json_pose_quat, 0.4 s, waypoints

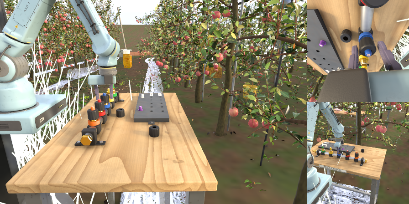R 471 -34 940, 0 0 -100, -98 -20 0, 43. Camera 638 -800 1155, 1 95 -30, 100 -1 0
{"arm": {"position": [0.471, -0.034, 0.940], "rotation": [0.001, -0.774, 0.633, -0.001], "gripper": 0.043}}

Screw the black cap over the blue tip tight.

{"arm": {"position": [0.460, -0.020, 0.940], "rotation": [-0.003, -0.971, 0.237, -0.001], "gripper": 0.042}}
